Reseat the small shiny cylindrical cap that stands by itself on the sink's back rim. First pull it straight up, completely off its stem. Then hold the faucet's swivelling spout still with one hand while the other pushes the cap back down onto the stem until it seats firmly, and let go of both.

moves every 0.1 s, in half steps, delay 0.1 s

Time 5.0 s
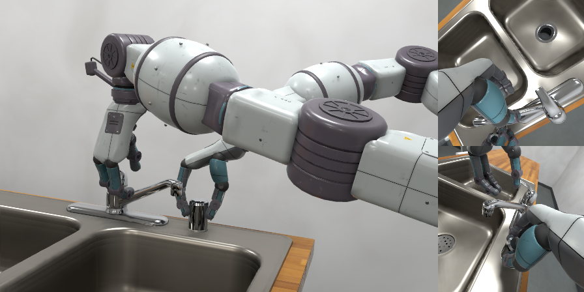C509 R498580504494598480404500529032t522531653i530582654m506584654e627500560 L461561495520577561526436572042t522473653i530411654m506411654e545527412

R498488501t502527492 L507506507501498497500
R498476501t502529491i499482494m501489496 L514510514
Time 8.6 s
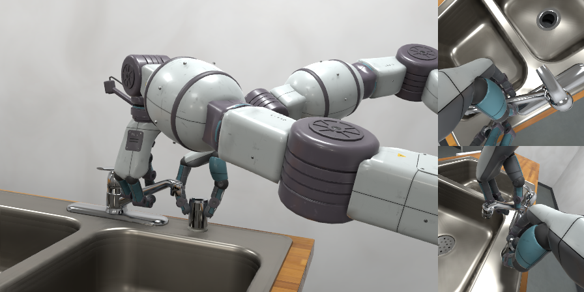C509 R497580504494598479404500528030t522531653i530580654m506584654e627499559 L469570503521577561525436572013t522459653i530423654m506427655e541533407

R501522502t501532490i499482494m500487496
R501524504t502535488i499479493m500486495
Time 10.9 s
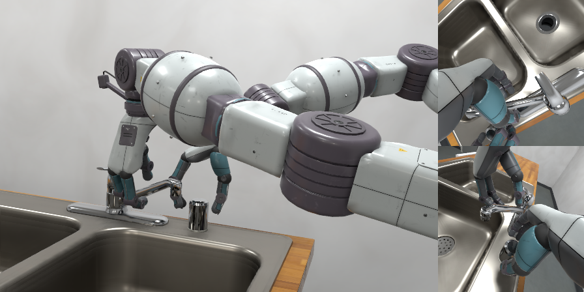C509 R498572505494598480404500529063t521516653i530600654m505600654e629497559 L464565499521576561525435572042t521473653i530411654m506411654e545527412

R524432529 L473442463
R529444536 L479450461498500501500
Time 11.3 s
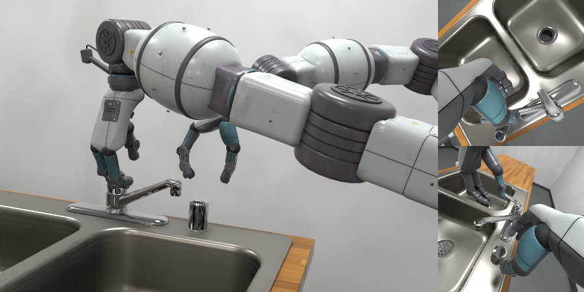C509 R503557511494598480404500529063t521516653i530600654m505600654e638494563 L459553491521577561525436572042t521473653i530411654m506411654e549519416

R544482541 L501462454
R531488525 L505476468
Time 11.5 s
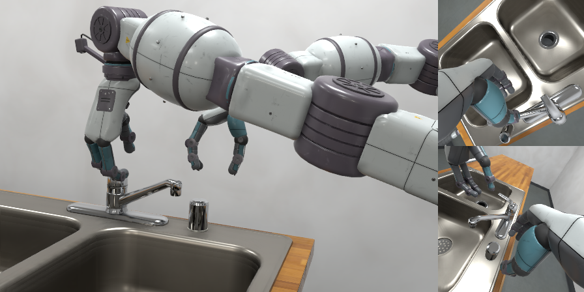C509 R508555516494598480404500529063t521516653i530600654m505600654e645495566 L458548485521577560525436573042t521473653i530411654m506411654e545518408

R513496513 L502490484
hold
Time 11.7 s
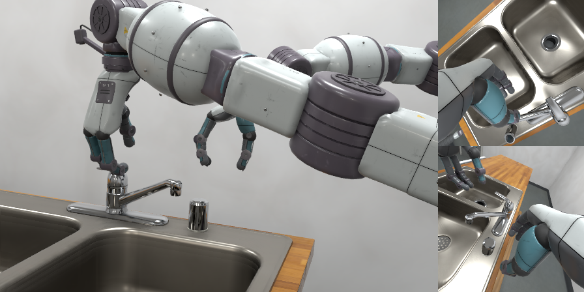C509 R511554518493598480404499529063t521516653i530600654m505600654e647496567 L459546483521577560525436573042t521473653i530411654m506411654e544517404

R498504501
L500500500
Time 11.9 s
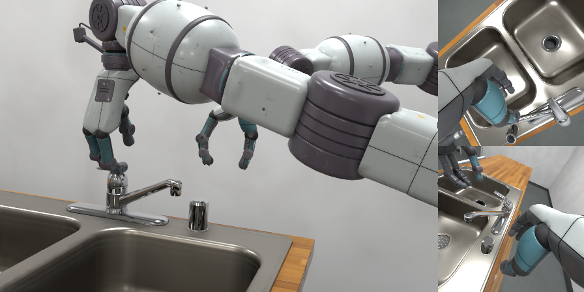C509 R511554519494598480404500529063t521516653i530600654m505600654e647496567 L459546483521577560525436573042t521473653i530411654m506411654e544517405

L502498499
hold
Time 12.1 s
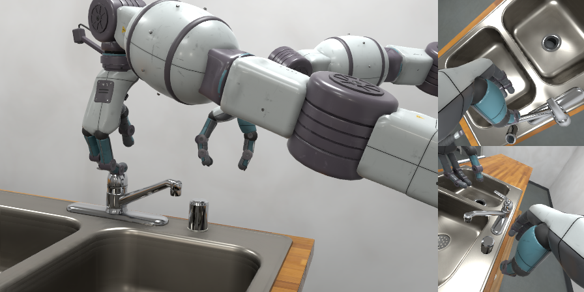C509 R511554519494598480404500528063t521516653i530600654m505600654e647496567 L459546482521577560525436573042t521473653i530411654m506411654e544517405

hold
hold
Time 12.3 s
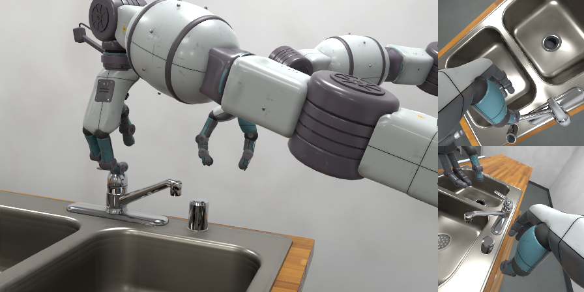C509 R511554518494598480404500528063t521516653i530600654m505600654e647496567 L459546482521577560525436573042t521473653i530411654m506411654e544517405

hold
hold
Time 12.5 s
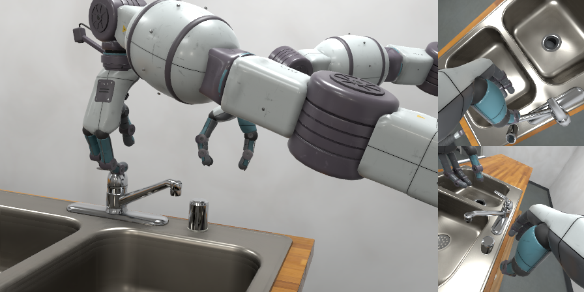C509 R511554519494598480404500528063t521516653i530600654m505600654e647496567 L459546483521577560525436573042t521473653i530411654m506411654e544517405

hold
hold
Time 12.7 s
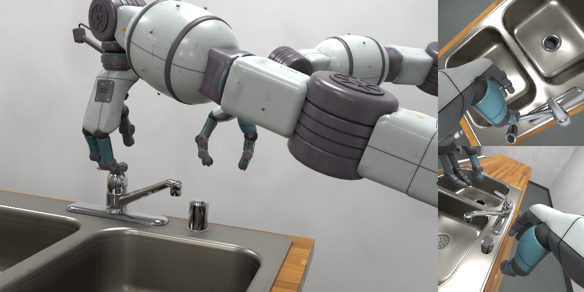C509 R511554519494598480404500528063t521516653i530600654m505600654e647496567 L459546482521577560525436573042t521473653i530411654m506411654e544517405

hold
hold
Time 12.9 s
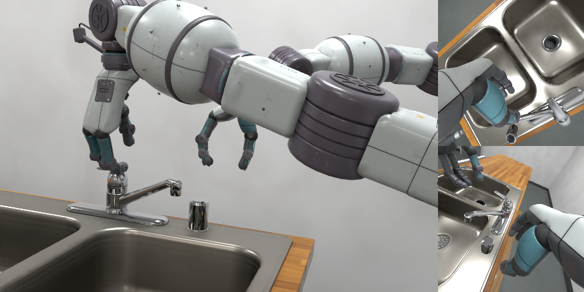C509 R511554519494598480404500528063t521516653i530600654m505600654e647496567 L459546482521577560525436573042t521473653i530411654m506411654e544517405

hold
hold
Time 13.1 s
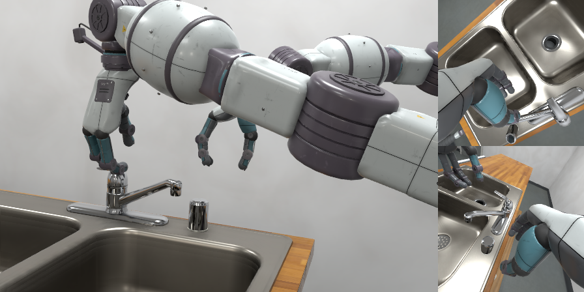C509 R511554519494598480404500528063t521516653i530600654m505600654e647496567 L459546482521577560525436573042t521473653i530411654m506411654e544517405

done
